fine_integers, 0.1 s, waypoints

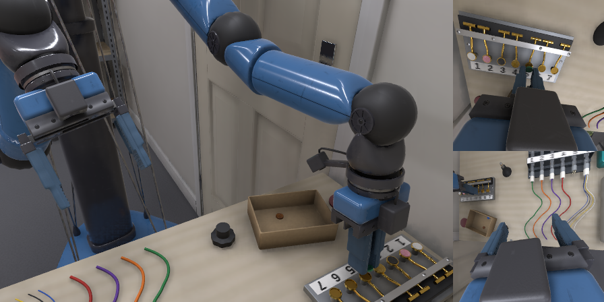R 557 -114 203, 59 13 -79, 4 -99 -13, 94. L 761 174 54, 14 -2 -99, -12 -99 0, 14. Camera 916 -186 443, -70 50 -52, 58 81 0
55704,-11416,20313,-28542,-25,-9464,9400,76142,17434,5401,31200,-1899,2273,1410

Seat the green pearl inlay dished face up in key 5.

55683,-11450,20379,-28539,-25,-9461,9400,76273,17452,4839,31190,-1898,2317,1109
